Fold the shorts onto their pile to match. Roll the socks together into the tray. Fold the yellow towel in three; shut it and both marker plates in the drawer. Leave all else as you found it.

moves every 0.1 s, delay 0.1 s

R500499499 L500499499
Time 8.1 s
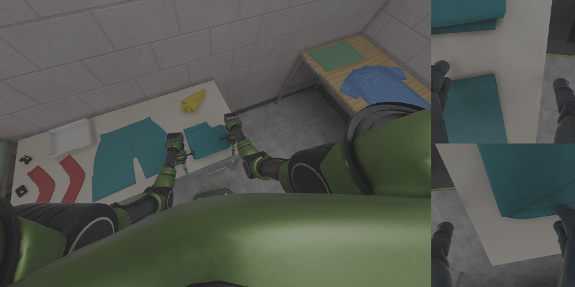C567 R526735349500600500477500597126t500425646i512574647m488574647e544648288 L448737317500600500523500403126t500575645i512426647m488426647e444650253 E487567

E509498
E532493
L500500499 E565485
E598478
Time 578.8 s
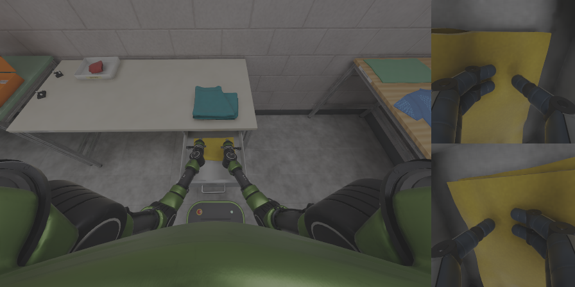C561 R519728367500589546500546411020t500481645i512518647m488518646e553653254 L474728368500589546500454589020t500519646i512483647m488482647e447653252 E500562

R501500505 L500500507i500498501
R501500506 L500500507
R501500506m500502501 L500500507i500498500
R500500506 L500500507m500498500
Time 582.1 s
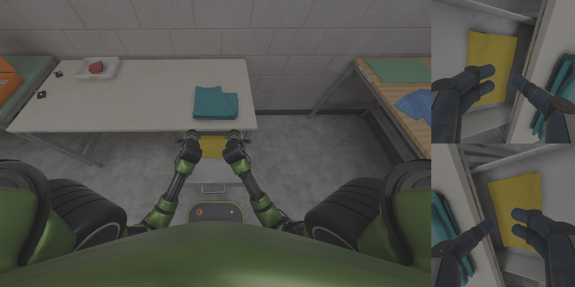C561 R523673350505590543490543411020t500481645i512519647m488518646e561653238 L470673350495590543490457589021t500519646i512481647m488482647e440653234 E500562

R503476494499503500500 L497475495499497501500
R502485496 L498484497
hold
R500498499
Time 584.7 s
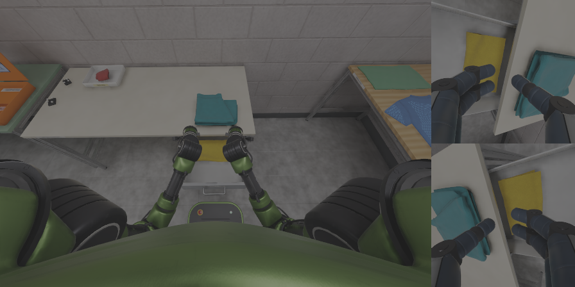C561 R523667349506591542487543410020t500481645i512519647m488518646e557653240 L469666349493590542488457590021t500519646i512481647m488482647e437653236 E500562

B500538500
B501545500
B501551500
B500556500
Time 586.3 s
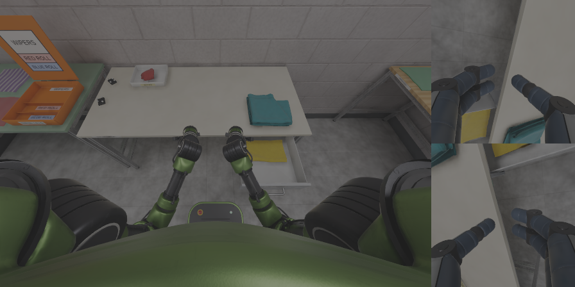C561 R524666349506590542488543410020t500481645i512519647m488518646e558653240 L470667349494590542487457590021t500519646i512481647m488482647e438653236 E500562

B500538500
B500531500
B501523500
B500515500
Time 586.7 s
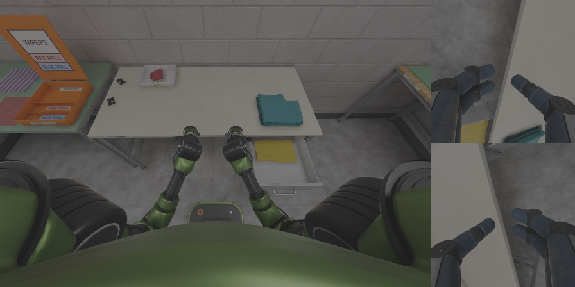C561 R525667349506590542488543410020t500481645i512519647m488518646e560653240 L470667349494591542487458590021t500519646i512481647m488482647e440653236 E500562

hold
L502499499 B502503502
B507504505
B513507508
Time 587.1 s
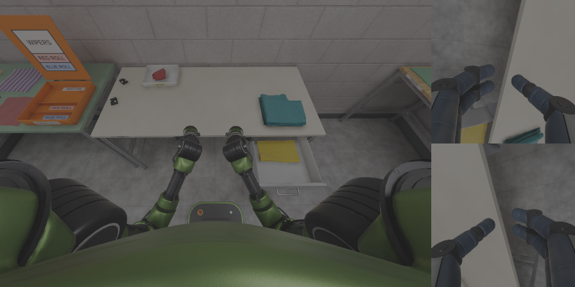C561 R524666349506590542487543410020t500481645i512519647m488518646e559653241 L470666349494590542488457590021t500519646i512481647m488482647e440653237 E500562

B519511512
B525515516
B529518520
B534520524
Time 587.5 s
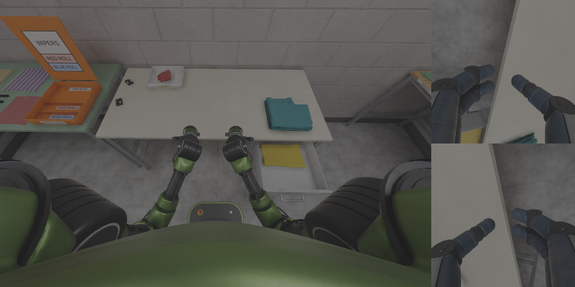C561 R524666349506590542488543410020t500481645i512519647m488518646e558653243 L469666349494590542487457590021t500519646i512481647m488482647e439653238 E500562

B538523527
B543526529
B546529531
B550531534
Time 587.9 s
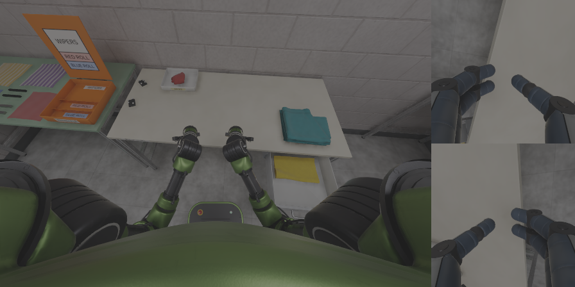C561 R524666349506590542487543410020t500481645i512519647m488518646e557653244 L469666349494590542488457590021t500519646i512481647m488482647e438653239 E500562

B553533537
B556535539
B558536540
B560537541
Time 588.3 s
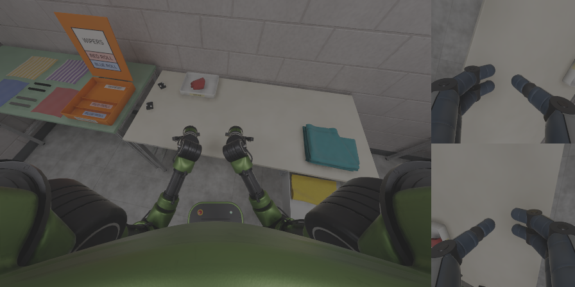C561 R524667349506590542487543410020t500481645i512519647m488518646e557653244 L469667349494590542488457590021t500519646i512481647m488482647e438653239 E500562

B561539543
B562540543
B563539543
B562539543
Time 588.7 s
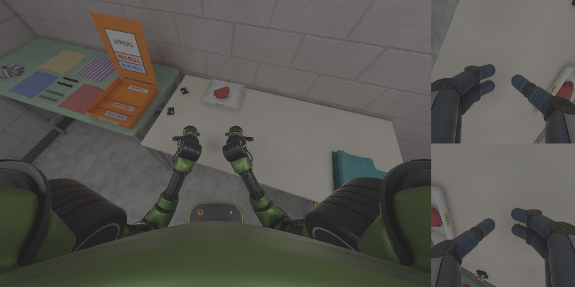C561 R524667349506591542487543410020t500481645i512519647m488518646e557653244 L469667349494591542487458590021t500519646i512481647m488482647e438653239 E500562

B561539543
B560538542
B559536541
B557535539
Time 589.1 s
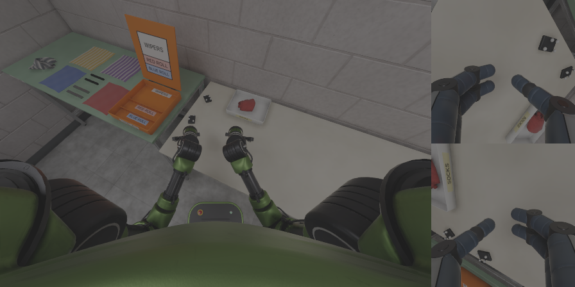C561 R524667349506591542488543410020t500481645i512519647m488518646e558653243 L469667348494591542487458590021t500519646i512481647m488482647e438653238 E500562

B554534537
B551532535
B548529533
B544527530
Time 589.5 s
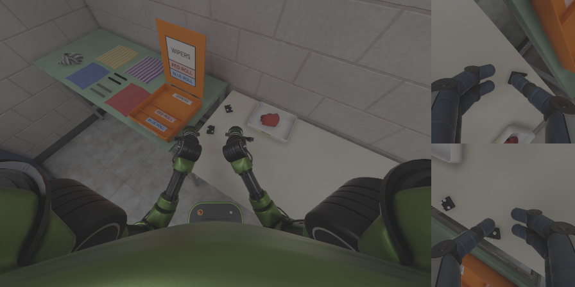C561 R524667348506591542488542410020t500481645i512519647m488518646e559653242 L470667348494591542487458590021t500519646i512481647m488482647e439653237 E500562

B540524527
B535521524
B530518521
B525516518
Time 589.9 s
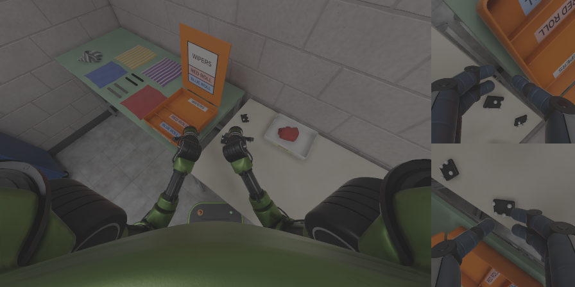C561 R524667348506591542488542410020t500481645i512519647m488518646e560653241 L470667348494591542487458590021t500519646i512481647m488482647e440653236 E500562

B520512514
B515509510
B510505506
hold
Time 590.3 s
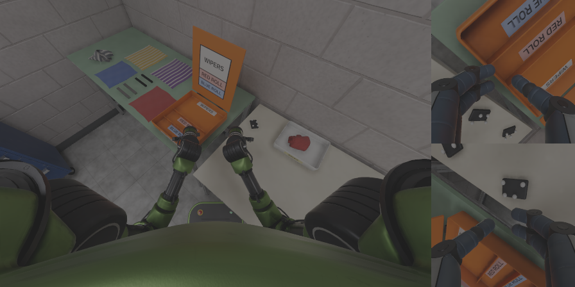C561 R524667348506591542488543410020t500481645i512519647m488518646e561653239 L470667348494591542487458590021t500519646i512481647m488482647e441653236 E500562

hold
hold
hold
hold
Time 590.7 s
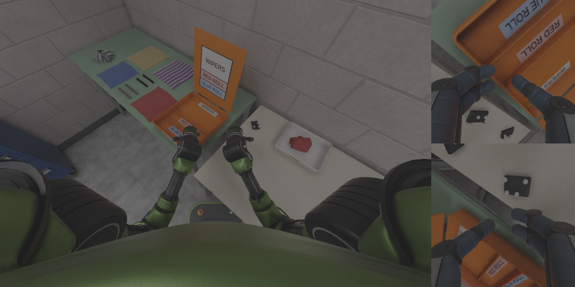C561 R524666349506590542487543410020t500481645i512519647m488518646e560653240 L469666349494590542488457590021t500519646i512481647m488482647e440653236 E500562

hold
R510501505498505501500t500491500i500509500m500509500 L505501500499501500500t500508500i500492500m500492500
R522502509496509501500t500482500i500517500m500518500 L511502499497503500500t500516500i500484500m500483500
R530503512495513502500t500478500i500522500m500522500 L516503499496504500500t500523500i500477500m500476500
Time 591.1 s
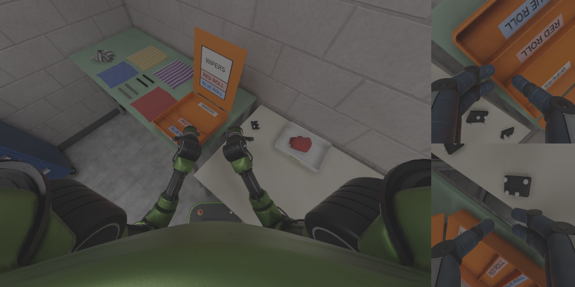C561 R527667350507591540483540410036t500473645i512526647m488526647e559653241 L471667349494591541489459590035t500527646i512475647m488475647e441653237 E500562

R531503514495514502500 L517503499496504499500t500526500i500474500m500473500
R531504515494514502500m500509500 L518503500495504499500i500480499
R530504516494515502500 L518504500495505499500
R529505517494516502500 L520505500495505499500
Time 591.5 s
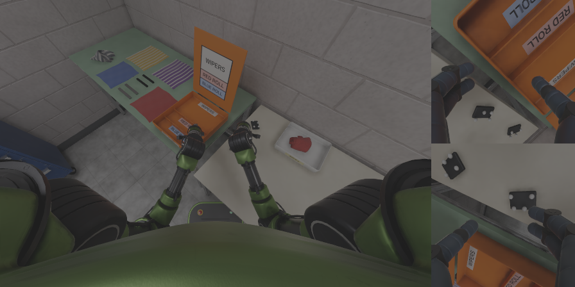C561 R537669355510594533469534411066t500458645i512541647m488541647e555653248 L476668349497593536492463593083t500550646i512451647m488451647e442653241 E500562

R529505519494517502500 L522506500495505500500
R527506521493517502500 L524507500495505500500t500501500
R525506523494518503500 L525507501494505500500
R523507524495519503500 L527508501494505499500
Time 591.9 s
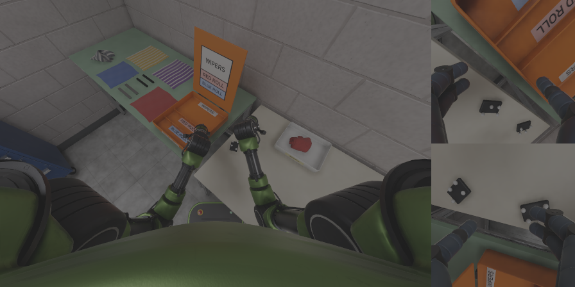C561 R547671362513597522450526418067t500457645i512542647m488541647e552653259 L484671349499595531498469595087t500553646i512448646m488449647e445653246 E500562

R522507524496520504500 L528509502494505499500
R520508524497521504500 L529510501494506500500
R518509524497521504500 L530510501494506500500
R517510523497521503500 L531511501495505500500
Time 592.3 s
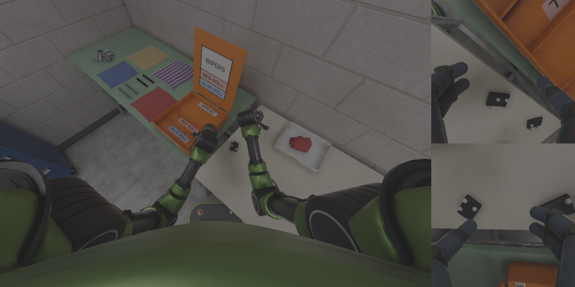C561 R555674371512598514429518432067t500457645i512542647m488541647e551650272 L495674350501597523505477597088t500553646i512448646m488449647e449653252 E500562

R516510523497520503500 L531512501495505500500
R515510523497520504500 L531513502495505500500
R514511524497520504500 L531513503494505500500
R515511523497519504500 L531513504494505500500
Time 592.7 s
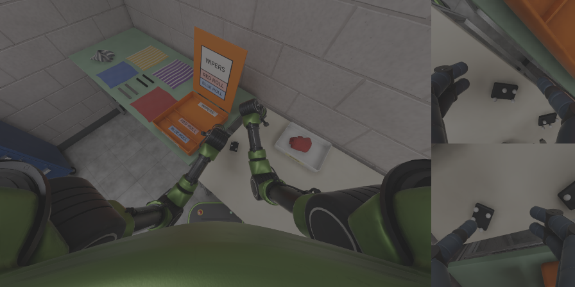C561 R560678379510599507414512451067t500457645i512542647m488541647e551645286 L506679350502599516511483598088t500553646i512448646m488449647e455652258 E500562

R514512523498518504500 L530513504495505501500
R513513523499517504500 L529513505495505501500
R511514522499516504500 L529514505494505501500
R511515522499516504500 L528514506494505500500
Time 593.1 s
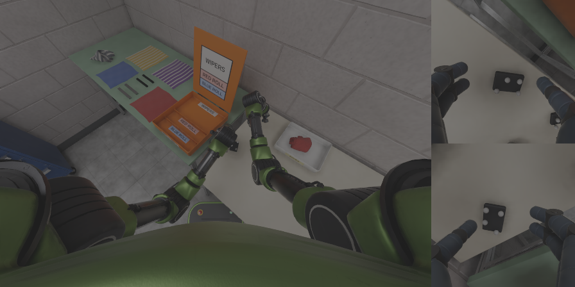C561 R565683388506600502404506472067t500457645i512542647m488541647e552638298 L517684352501600509517491598088t500553646i512448646m488449647e461650265 E500562

R510516522500515504500 L528514507494505500500
R509517522500514503500 L527514507495505501500
R507516520500513503500 L525513507495505501500
R505510513500509502500 L517509504
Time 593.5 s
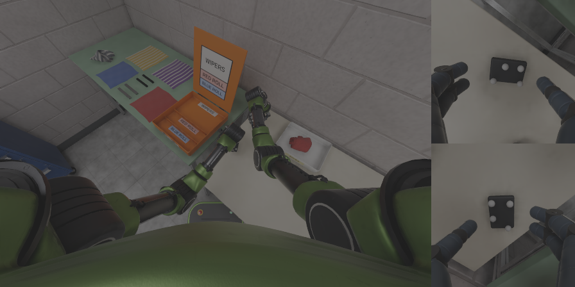C561 R569690396502600500401502490067t500457645i512542647m488541647e553630309 L527690355500600502523498597088t500553646i512448646m488449647e468647272 E500562

R502504506
hold
L499499498
hold
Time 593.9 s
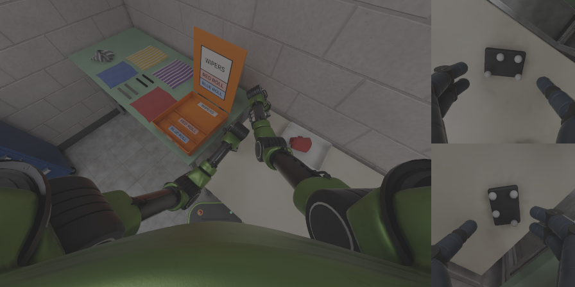C561 R570692399500600500400500496067t500457645i512542647m488541647e554627312 L530692356500600500525500597088t500553646i512448646m488449647e469646273 E500562

R499499499500500500500
hold
R499501499 L500502500
R497504497 L500505501
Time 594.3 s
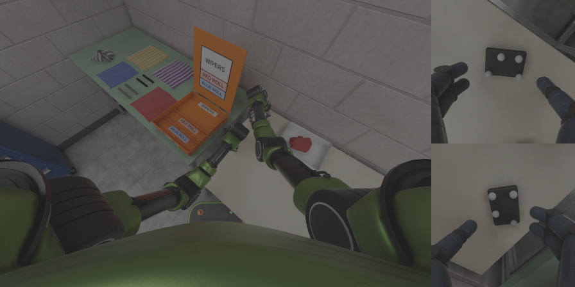C561 R570692399500600500400500496067t500457645i512542647m488541647e554627312 L530692356500600500525500597088t500553646i512448646m488449647e469646274 E500562

R496508496 L500509502
R495511496500499500500 L499512503
R496513496 L499514502
R497515497 L499515501
